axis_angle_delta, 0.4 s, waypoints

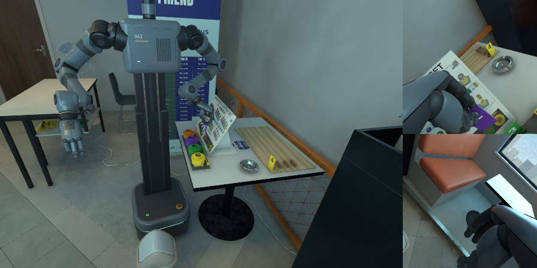R 374 -369 990, -1 -2 -100, 100 9 -1, 34, tips 17 22 123, 26 72 125, 6 72 124, -13 40 67. L 199 275 959, 3 2 -100, -32 -95 -3, 0, tips 17 -38 123, 24 -54 124, 6 -54 124, -14 -43 56. Base. Camera 1210 -183 1484, -81 34 -48, 37 93 5

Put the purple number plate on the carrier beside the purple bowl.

right position: 0.0 0.0 0.0; gripper: 3.5; thumb: 0.0 0.0 0.0; index: 0.0 0.0 0.0; ring: 0.0 0.0 0.0
left position: -6.8 -0.1 -7.1; rotation: 0.03 0.01 1.00 9.8; thumb: 0.1 -0.9 -0.3; index: 0.0 0.5 -0.2; middle: 0.0 0.3 -0.2; ring: 0.0 0.0 0.0
